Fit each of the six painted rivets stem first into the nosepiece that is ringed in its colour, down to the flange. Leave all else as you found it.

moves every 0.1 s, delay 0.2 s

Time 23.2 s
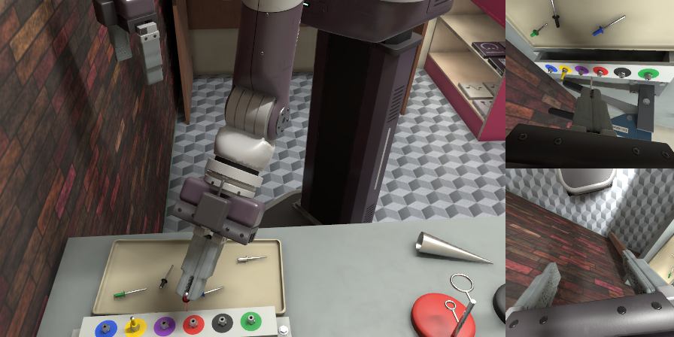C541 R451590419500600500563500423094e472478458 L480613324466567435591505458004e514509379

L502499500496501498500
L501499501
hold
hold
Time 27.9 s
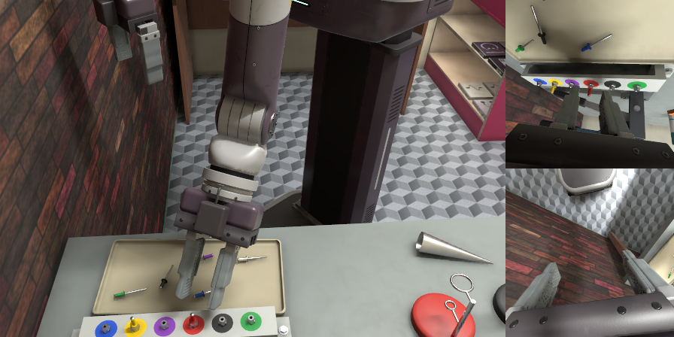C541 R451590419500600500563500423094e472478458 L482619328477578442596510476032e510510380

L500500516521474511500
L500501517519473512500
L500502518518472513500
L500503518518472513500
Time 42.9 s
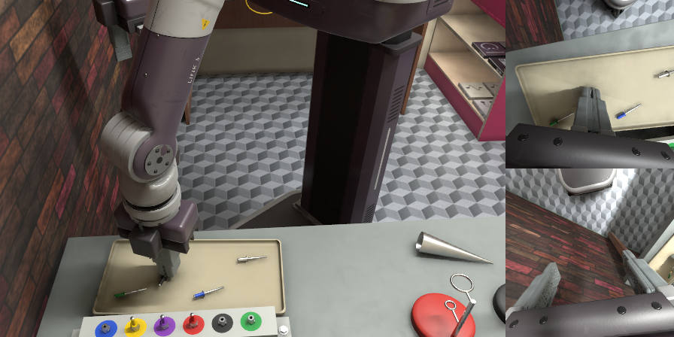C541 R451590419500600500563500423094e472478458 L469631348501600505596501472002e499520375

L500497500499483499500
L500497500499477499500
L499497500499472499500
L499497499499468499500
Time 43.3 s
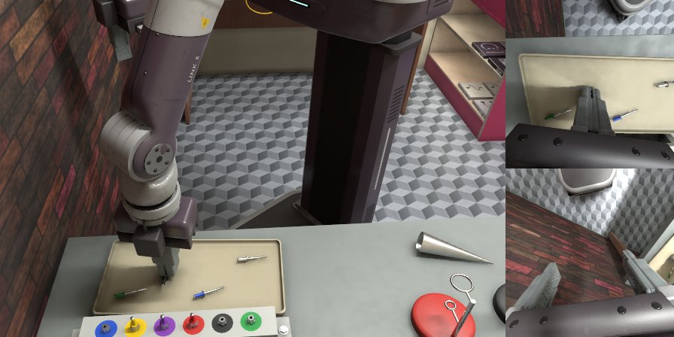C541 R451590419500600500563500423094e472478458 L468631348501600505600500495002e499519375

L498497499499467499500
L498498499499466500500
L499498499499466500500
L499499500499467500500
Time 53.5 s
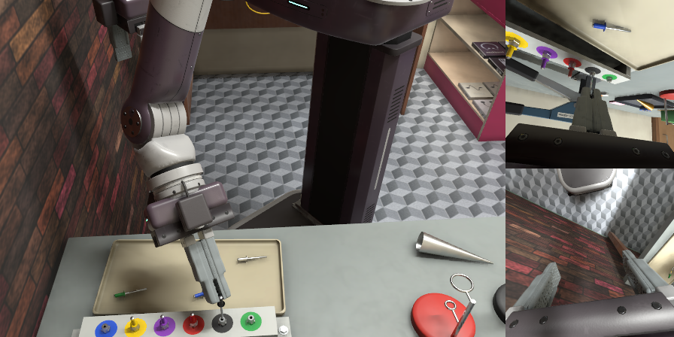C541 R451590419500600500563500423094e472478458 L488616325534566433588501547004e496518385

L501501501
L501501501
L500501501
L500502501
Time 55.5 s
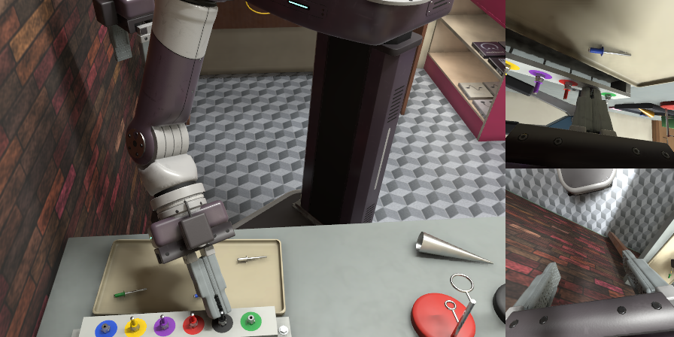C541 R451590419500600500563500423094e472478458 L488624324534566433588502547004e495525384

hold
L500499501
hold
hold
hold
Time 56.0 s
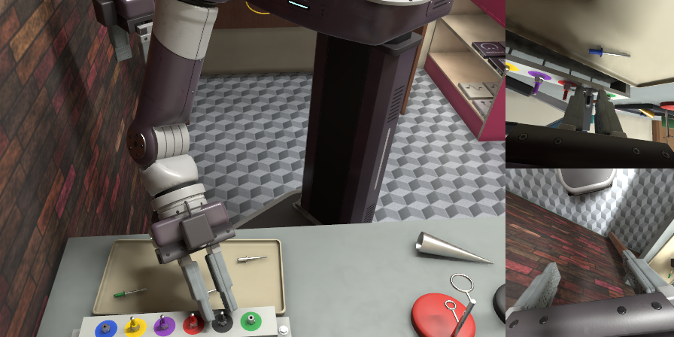C541 R451590419500600500563500423094e472478458 L488624325534566433588502547020e495526384

L500491503
L499485506
L498489505
Re499500499 L499496502e496497498
Re499501499 Le494497496
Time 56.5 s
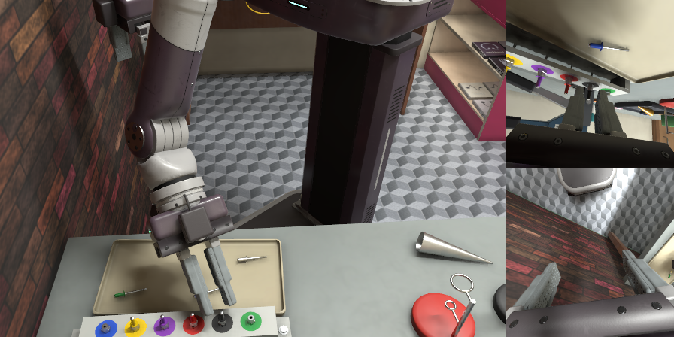C541 R451590419500600500563500423094e472478458 L488620326534566433589502546020e495522386

hold
Re500502500 L501499501e496498497
hold
hold
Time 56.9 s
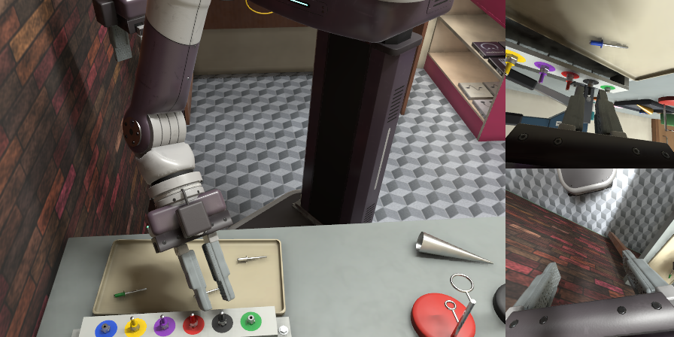C541 R451590419500600500563500423094e472478458 L488620326534566433588502547020e493520384

L500499501501501500510
L500499503506507500500
L500499505512514500500
L500499507516520501500
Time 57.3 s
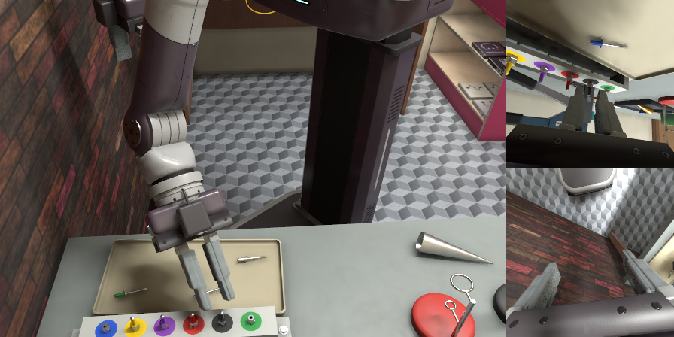C541 R451590419500600500563500423094e472478458 L487620326531568434590500543030e493518383

L499501509519524502500
L499502510518526504500
L499503510517527506500
L499504511515524507500
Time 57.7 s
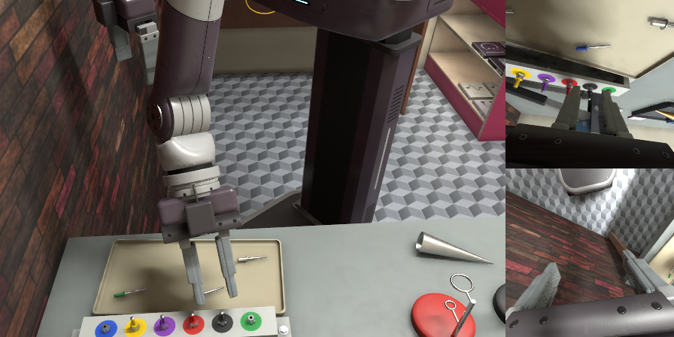C541 R451590419500600500563500423094e472478458 L487621329508584446600496509030e500508379

L499503510512520507500
L499503510510519506500
L500504511511522500500
L499505512513526494500
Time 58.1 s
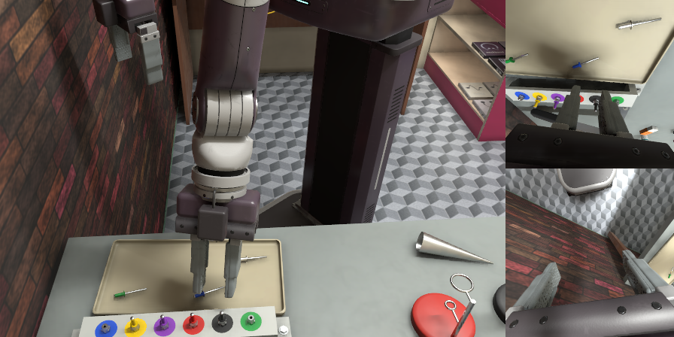C541 R451590419500600500563500423094e472478458 L486622333487591461598505479030e510505374

L498506510512528490500
L499507509510528488500
L500507508509528486500
L500506507509528487500
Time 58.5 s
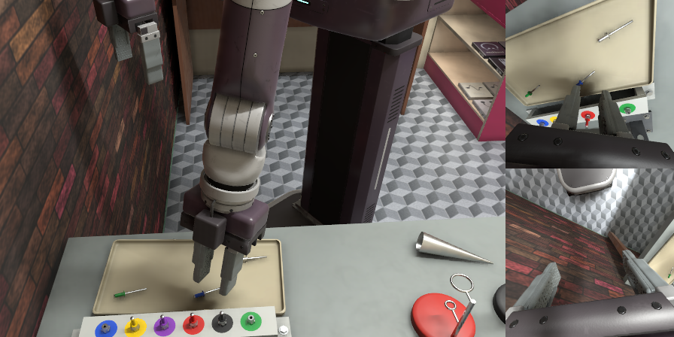C541 R451590418500600500563500423094e472478458 L486626338488598486580501440030e510506370

L500505507508524490500
L499504505507520493500
L499503504505514496500
L500501503503508497500
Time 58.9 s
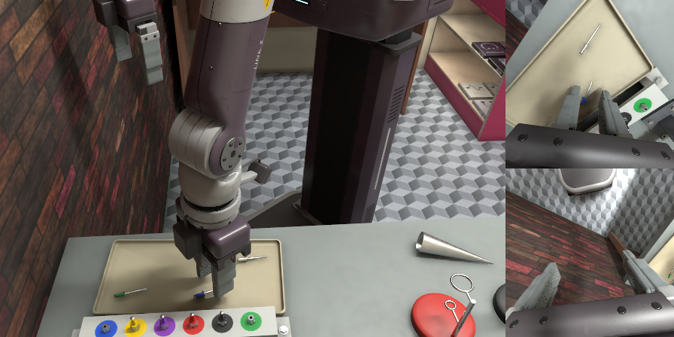C541 R451590419500600500563500423094e472478458 L486628340501600500552499415030e508512370

hold
L500499501500501500500
hold
hold
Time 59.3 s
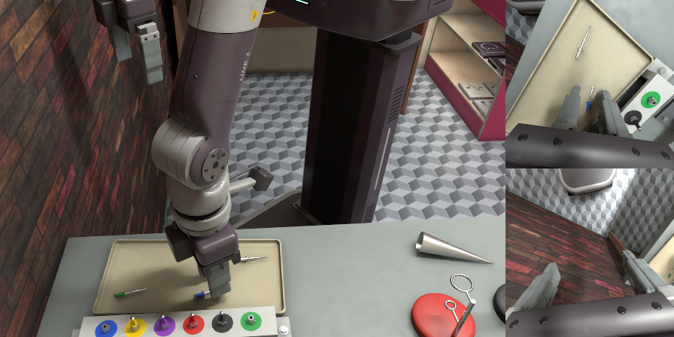C541 R451590419500600500563500423094e472478458 L486629341504600502546500411030e507514370

L501503500500499500487
L501507499
L501507500
L501505500
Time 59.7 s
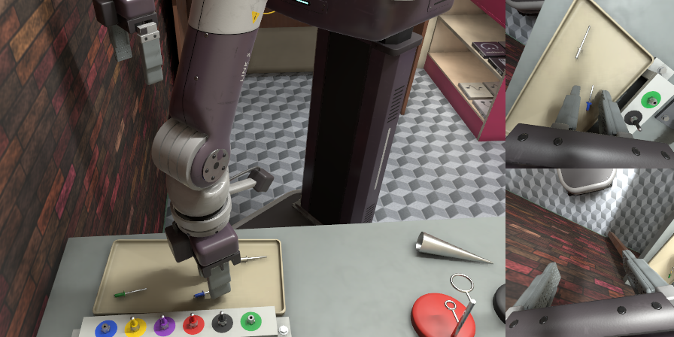C541 R451590419500600500563500423094e472478458 L486630340504600503546500411017e507515369

L501504501
L500502501
L500500501
hold
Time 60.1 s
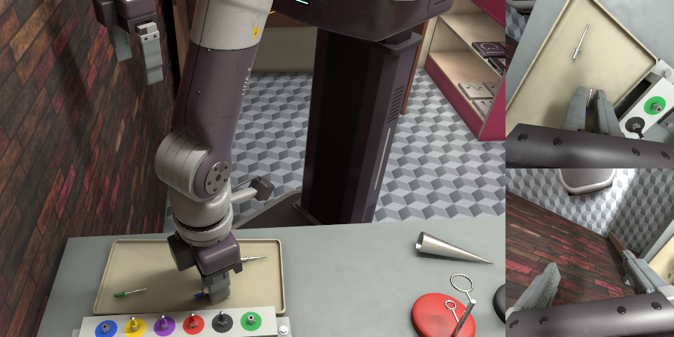C541 R451590419500600500563500423094e472478458 L486633340504600503546500411017e507517369

L500499501500500500483
hold
hold
hold
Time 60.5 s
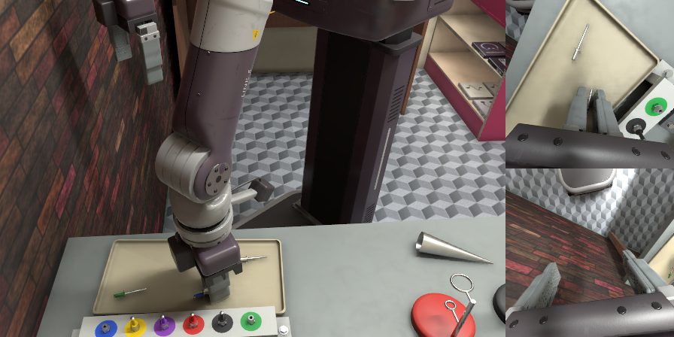C541 R451590419500600500563500423094e472478458 L486633340504600503546500411002e507518369

hold
L500497501
L500496501
L500495501
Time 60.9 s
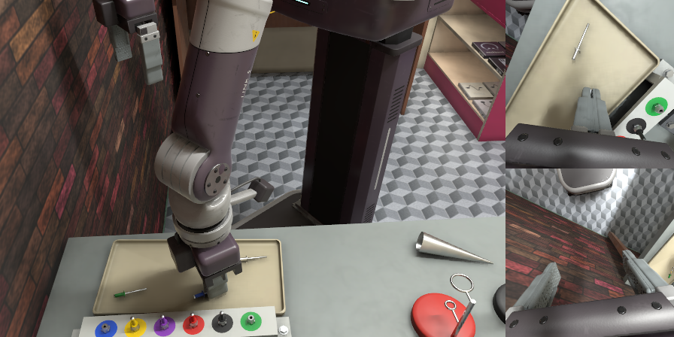C541 R451590419500600500563500423094e472478458 L486633340504600503546500411002e507517369

L501496501
L501497501
hold
hold
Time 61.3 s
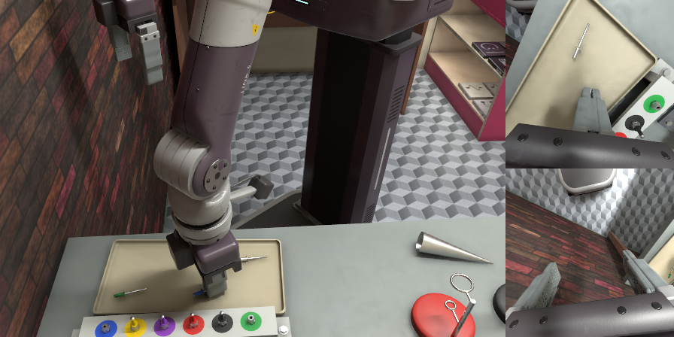C541 R451590419500600500563500423094e472478458 L486632340504600503546500411002e507516369

hold
L500499501500505500500
L500498501500510500500
L499497501500516501500
L499497501500521501500
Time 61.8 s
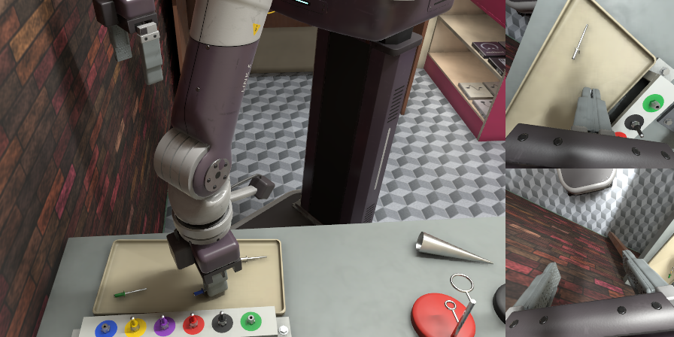C541 R451590419500600500563500423094e472478458 L486631340504600502541501409002e507516369

L499497501500525501500
L499497501500529501500
L498497500500530501500
L498498500500530500500
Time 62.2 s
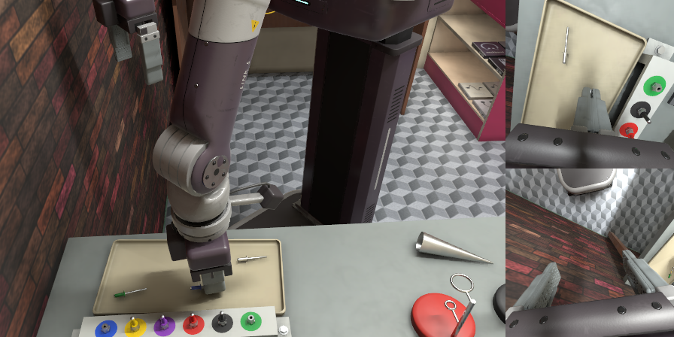C541 R451590419500600500563500423094e472478458 L485631340503600501509501400002e507515369

L498499501499531500500
L498500501499531501500
L498500501499530501500
L499500500499530500500
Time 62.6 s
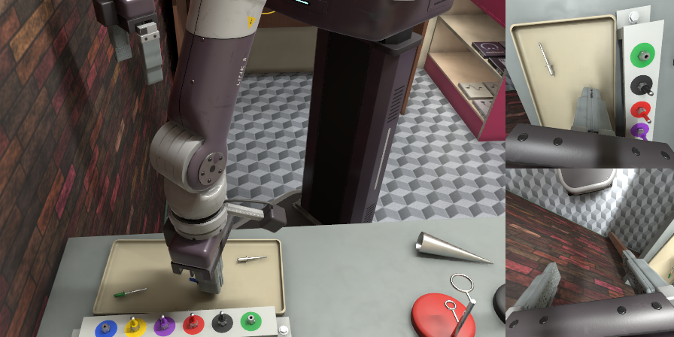C541 R451590419500600500563500423094e472478458 L484630340503600499457500410002e506515370

L499501500499530500500
L498502501499529500500
L499503501499525500500
L499503501499520500500
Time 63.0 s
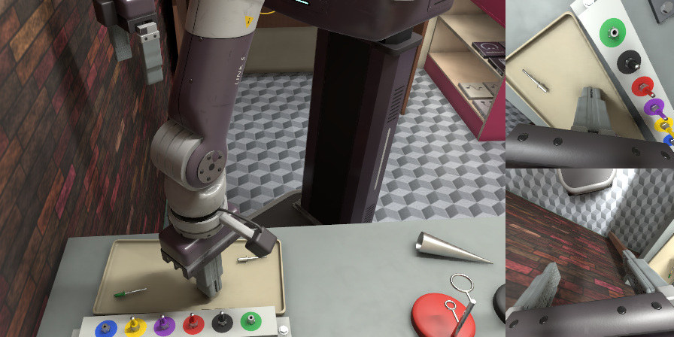C541 R451590419500600500563500423094e472478458 L484631339502600497426499433002e506515370

L500501501500514500500
L500500501500508500500
hold
L501499501500501500500
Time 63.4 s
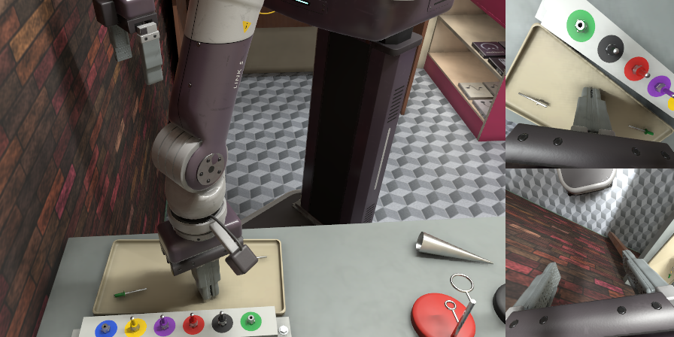C541 R451590419500600500563500423094e472478458 L483632339501600495410499456002e506516370

L501499501
hold
L500499501500500500514
hold
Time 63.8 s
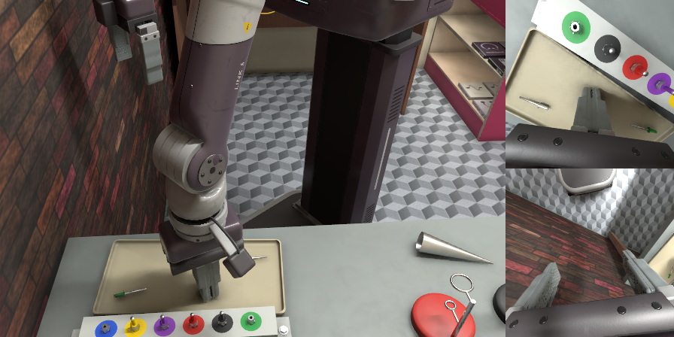C541 R451590419500600500563500423094e472478458 L483633339501600495409499458002e506516370

hold
hold
hold
hold
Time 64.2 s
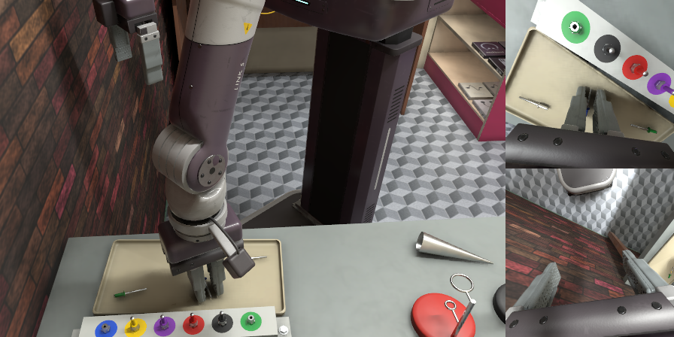C541 R451590419500600500563500423094e472478458 L483633339501600496409499458016e506516370

L500493502499500499500
L500487503497500498514
L499486505491499494500
L498487508485498489500
L497490509479499487500
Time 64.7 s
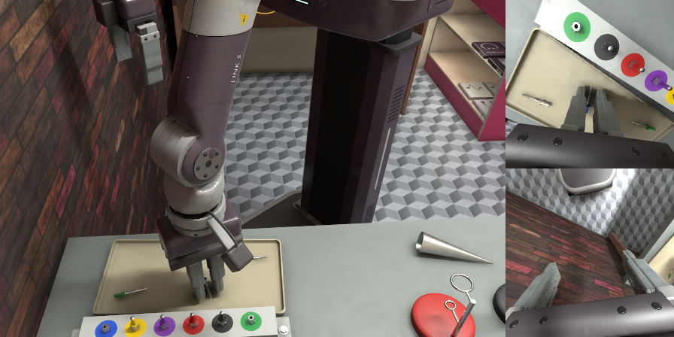C541 R451590419500600500563500423094e472478458 L483629340506599489410501457030e504512373

L497494509475500488500
L497497507476501491500
L498499504480502494500
L499501503486502496500
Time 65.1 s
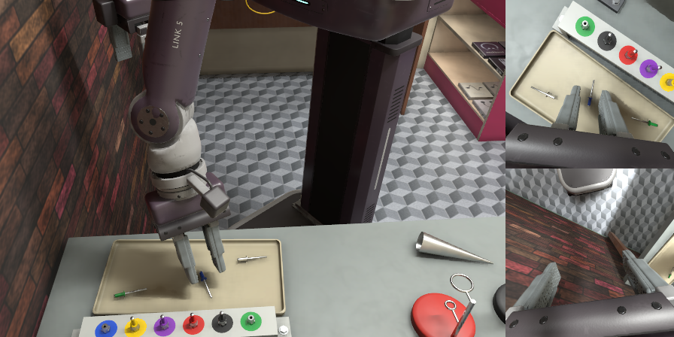C541 R451590419500600500563500423094e472478458 L482626343521590462410502456030e494513386

L499501502492502498500
L500500501496501499500
hold
hold
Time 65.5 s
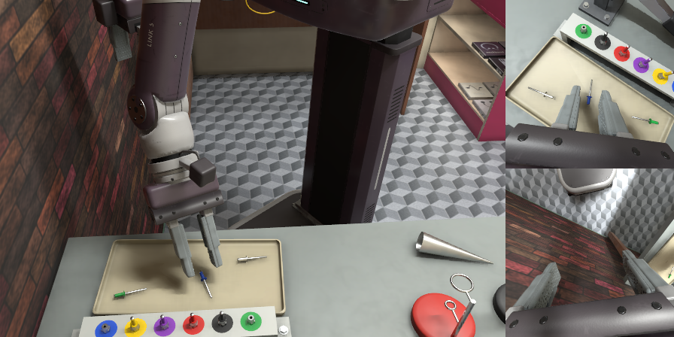C541 R451590419500600500563500423094e472478458 L481627344524581446409499458030e490517390

L500503501500501500490
L499507501500503500500
L499507501
L500505500
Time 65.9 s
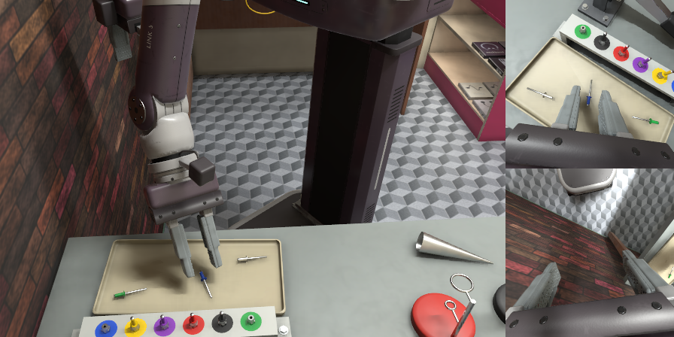C541 R451590419500600500563500423094e472478458 L481628344523581446409499459020e490518390

L501504501
L501503501
hold
hold
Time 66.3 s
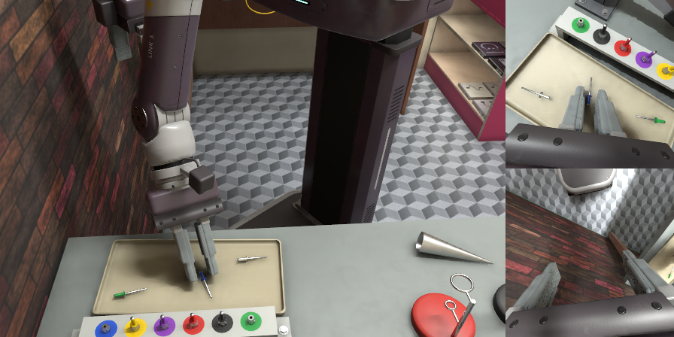C541 R451590419500600500563500423094e472478458 L481631344523581445408499460020e490521390

L500499501500500500481
hold
hold
hold
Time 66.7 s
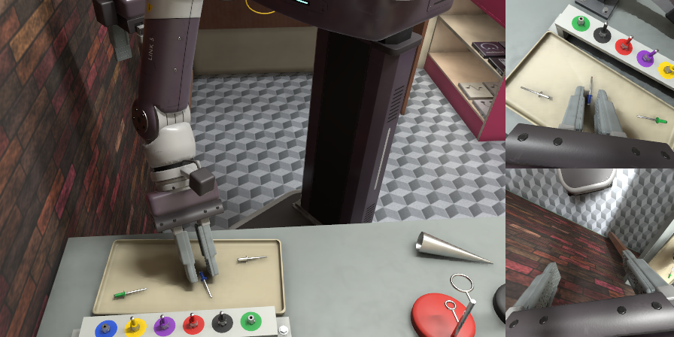C541 R451590419500600500563500423094e472478458 L481631344523581446408499460004e490521390

L501498500
L501495500
L501493501
L501492501
L501491501
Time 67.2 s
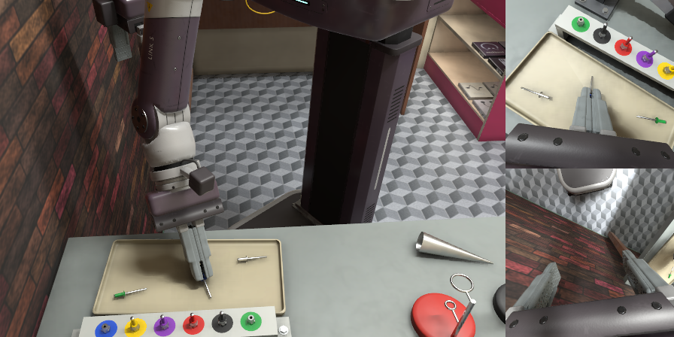C541 R451590419500600500563500423094e472478458 L481630344522581445408499460004e490519390

hold
hold
hold
hold
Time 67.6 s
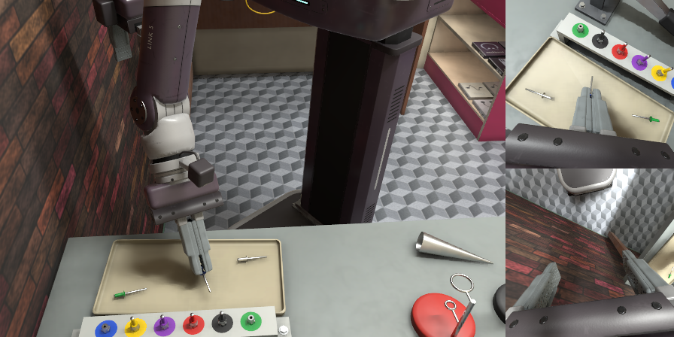C541 R451590419500600500563500423094e472478458 L481627344523581446408499460004e490517390

L499498500500496504504
L498497499501492508500
L496496498503487512500
L494494496504483516500
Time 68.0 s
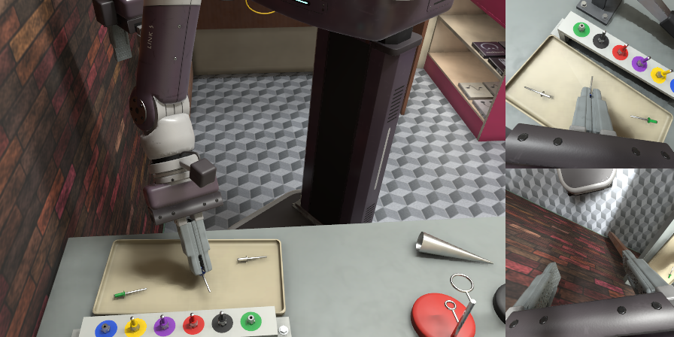C541 R451590419500600500563500423094e472478458 L480627344521582447411494455004e491516390

L492493494504479520500
L491493493505475522500
L490492492506474523500
L489491492506474523500
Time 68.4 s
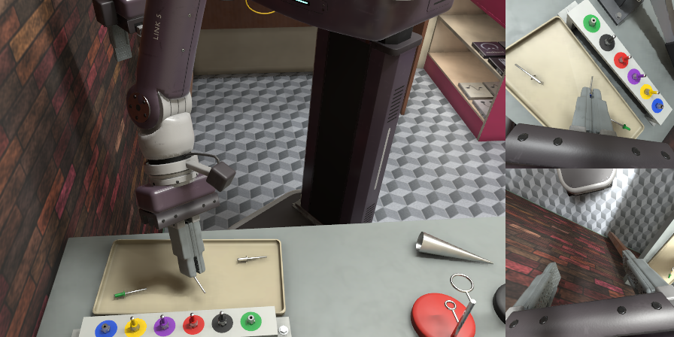C541 R451590419500600500563500423094e472478458 L476624340509591460439473426004e496511385

L488491492507474522500
L488491491508474522500
L488491491508474522500
L488492491507474522500
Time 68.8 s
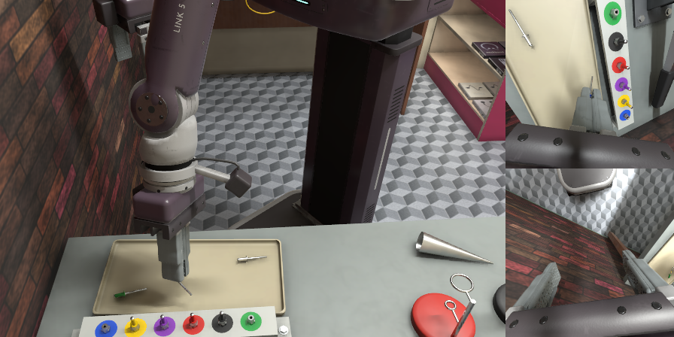C541 R451590419500600500563500423094e472478458 L472621337494595469477468408004e501507380

L488492490505475521500
L487492490503476520500
L489493493501479517500
L491495495499483513500
